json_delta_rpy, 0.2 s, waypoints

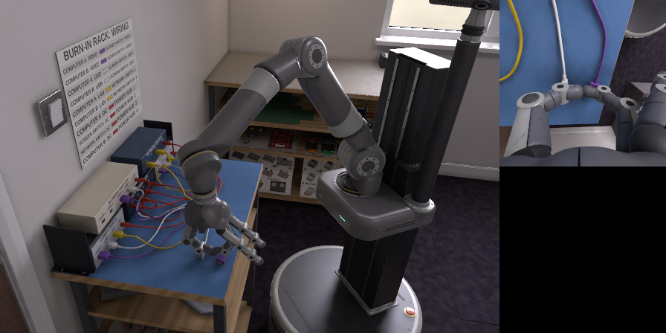R 584 119 18, -9 5 -99, -86 49 10, 0, tips 0 -11 157, 30 121 160, 0 8 160, -30 121 160. Base. Camera 811 855 756, -34 -78 -52, -92 38 3

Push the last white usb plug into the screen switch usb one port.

{"arm": {"position": {"x": 18.5, "y": -7.7, "z": -5.0}, "rotation": {"roll": 0.0, "pitch": 0.2, "yaw": 0.0}, "thumb": {"thumb_x": 0.0, "thumb_y": 0.7, "thumb_z": -0.1}, "index": {"index_x": 0.0, "index_y": -11.3, "index_z": 8.7}, "middle": {"middle_x": 0.0, "middle_y": -4.8, "middle_z": -2.0}, "ring": {"ring_x": 0.0, "ring_y": -11.7, "ring_z": 9.0}}, "base": {"forward": -0.2, "left": 0.0, "turn_left": 0.0}}
